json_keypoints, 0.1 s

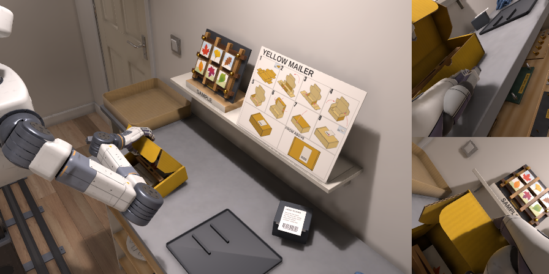R 482 -4 996, 53 -2 -85, 78 39 48, 57, tips 17 16 124, 20 91 124, 3 86 125, -13 81 122, -27 79 109. L 329 40 805, 15 -22 -96, -74 63 -26, 30, tips 55 -104 74, 27 -144 97, 4 -153 102, -17 -143 100, -39 -121 88. Base. Camera -53 -1118 1899, 49 65 -58, 79 -61 -1
{"right": {"points": [418.2, -1.6, 1098.0, 451.5, -19.5, 977.8, 512.2, 10.9, 1014.9], "thumb": [17.1, 15.9, 124.4], "index": [19.6, 90.9, 124.0], "middle": [3.0, 85.6, 125.3], "ring": [-12.5, 81.0, 121.8], "little": [-27.1, 78.8, 109.4]}, "left": {"points": [311.2, 66.4, 921.2, 311.1, 55.9, 799.1, 347.6, 24.9, 811.8], "thumb": [55.5, -103.8, 74.1], "index": [26.9, -143.7, 96.6], "middle": [4.3, -153.2, 102.2], "ring": [-16.9, -142.6, 99.5], "little": [-39.3, -120.9, 87.9]}, "base": [0.0, 0.0, 0.000]}

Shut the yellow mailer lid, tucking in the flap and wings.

{"right": {"points": [422.0, 0.7, 1089.6, 463.0, -16.7, 974.0, 510.6, 8.4, 1003.4], "thumb": [15.7, 22.7, 123.5], "index": [20.9, 75.9, 124.8], "middle": [4.2, 78.6, 124.5], "ring": [-12.5, 78.9, 121.6], "little": [-27.0, 78.7, 109.4]}, "left": {"points": [315.9, 67.2, 921.4, 314.7, 56.7, 799.3, 351.7, 25.7, 811.8], "thumb": [55.5, -103.9, 74.0], "index": [26.6, -143.3, 96.3], "ring": [-21.7, -145.0, 97.2], "little": [-40.7, -123.1, 84.9]}, "base": [0.0, 0.1, 0.000]}
